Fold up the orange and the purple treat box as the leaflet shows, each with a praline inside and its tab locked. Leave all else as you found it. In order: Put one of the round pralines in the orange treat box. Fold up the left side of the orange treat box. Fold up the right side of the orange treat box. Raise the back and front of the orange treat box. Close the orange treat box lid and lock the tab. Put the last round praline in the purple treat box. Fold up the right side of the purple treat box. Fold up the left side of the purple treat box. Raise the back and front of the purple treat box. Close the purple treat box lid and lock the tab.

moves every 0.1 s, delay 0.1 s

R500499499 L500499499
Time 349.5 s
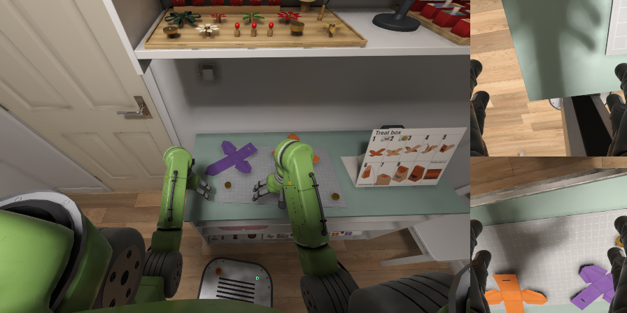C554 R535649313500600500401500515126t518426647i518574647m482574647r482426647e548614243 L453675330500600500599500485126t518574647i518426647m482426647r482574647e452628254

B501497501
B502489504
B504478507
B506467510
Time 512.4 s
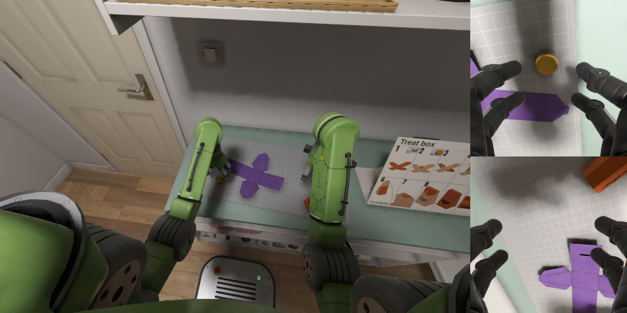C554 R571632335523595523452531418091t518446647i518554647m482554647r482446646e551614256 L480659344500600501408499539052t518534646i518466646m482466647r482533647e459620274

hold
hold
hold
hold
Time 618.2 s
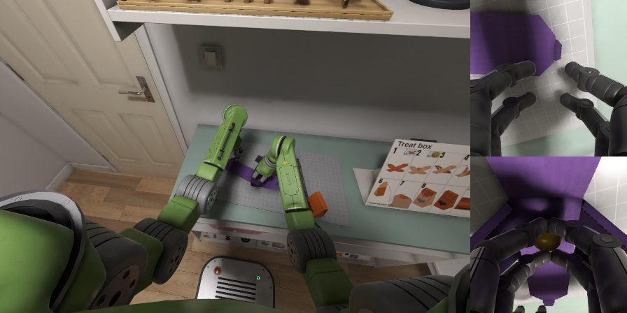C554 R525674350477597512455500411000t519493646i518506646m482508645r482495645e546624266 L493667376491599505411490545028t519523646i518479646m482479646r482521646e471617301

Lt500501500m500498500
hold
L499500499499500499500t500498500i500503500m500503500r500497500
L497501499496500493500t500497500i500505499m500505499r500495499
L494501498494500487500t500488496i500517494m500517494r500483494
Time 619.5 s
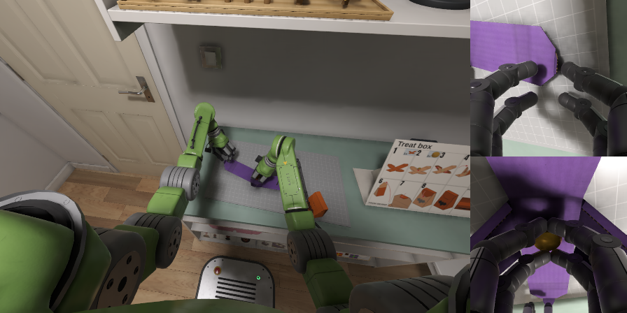C554 R525674350477597512455500411000t519492646i518506646m482508645r482495645e547624266 L489672375534592482418539543023t519520646i518481646m482481646r482519646e458614309

L500505498
L504501497500500499500
L507499496500500500500
L507499495500500501500
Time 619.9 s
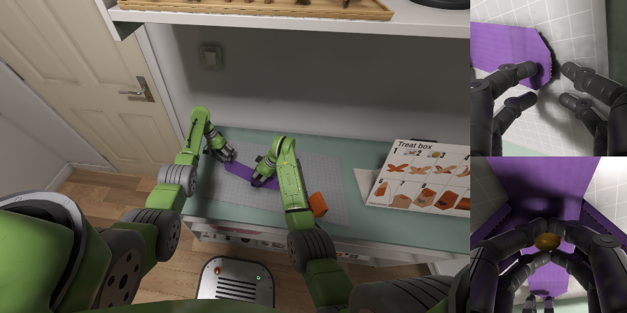C554 R525674350477597512455500411000t519492646i518506646m482508645r482495645e547624266 L489675375541589479421546541023t519520646i518481647m482480646r482519647e457614311

L505500496504500507500
L504502497507500513500
L504502497508500516500e514511486
Re500498501 L503502498509500517500e514512488
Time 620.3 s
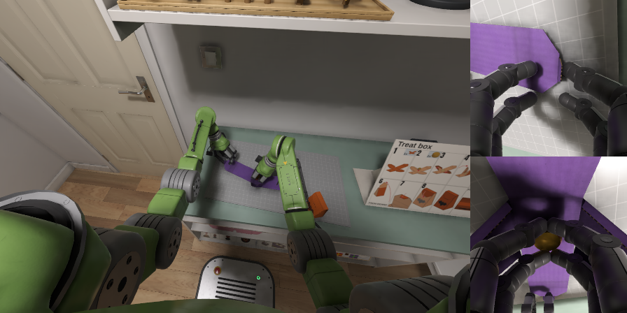C554 R525674350477597512455500411000t519492646i518506646m482508645r482495645e547624266 L491676374532594484417535543023t519520646i518481647m482480646r482520647e460616307

Rt500503499 L502502498508500516500
Ri500496498 L502502498508500515500
L502502498507500513500
L501502498505500510500
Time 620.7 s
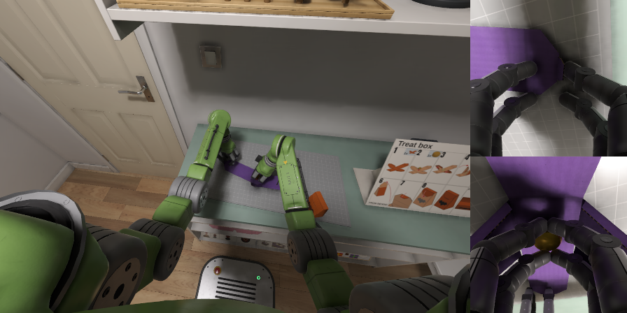C554 R525674350477597512455500411000t519493646i518506646m482508645r482495645e547623266 L491676374508600496412509546023t519520646i518480647m482480646r482520647e465620302

R501501498 L500502499503500506500
R503500498 L500502499
R505500497
R506501497t500500501i500501501m500502502r500497502
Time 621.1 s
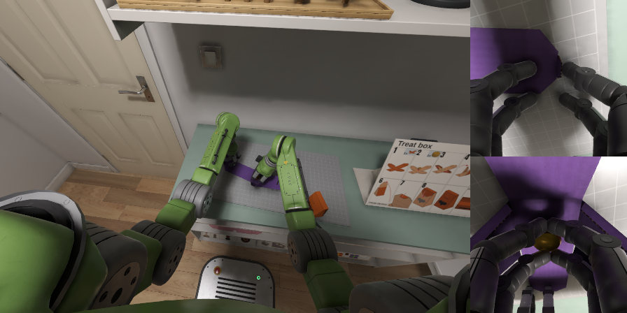C554 R526674350477597512455500411000t519493646i518505646m482508645r482495645e547623266 L491677374499600501411498546024t519520646i518480646m482480646r482520647e468621300

R506501497
R505501497t500501500m500501501r500498501
R504502497m500499501r500499501
Rm500498501r500500501 Lm500499501
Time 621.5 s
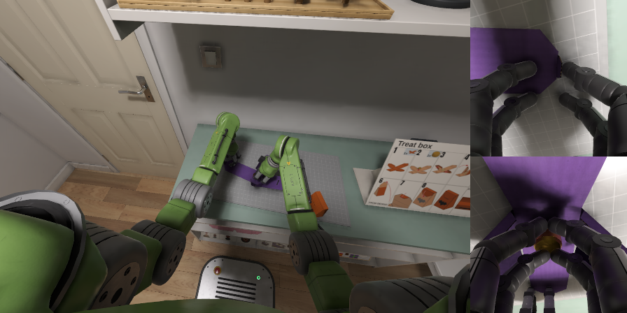C554 R528673349477596512455500411000t519492647i518507647m482509646r482494646e548623265 L491677374499600501411498547024t519520646i518480646m482480646r482520647e468621300

Ri500499500r500501501
Rt500499500i500499499m500500499r500500499
Rt500503498i500493497m500495497r500505497 Li500499501
Rt500507496i500488494m500490494r500511494
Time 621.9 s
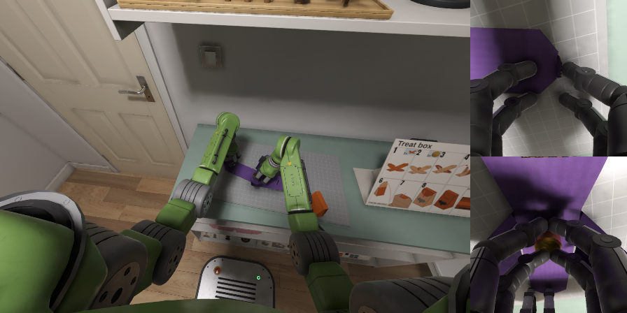C554 R529673349477596512455500411000t519492646i518507647m482508647r482493647e548623265 L491677374499600501411498547024t519520646i518480646m482481646r482520647e468621300

Rt500509496i500487494m500488495r500512495 Lt500498500i500502500m500502500r500497500
Rt500502499i500496498m500497499r500503499 L501502498501500503500t500496500i500505500m500505500r500495500
Ri500497499m500498500 L502502497503500505500t500495500
Rt500501499r500502499 L503502497503500506500t500495500i500504500m500505500r500495500
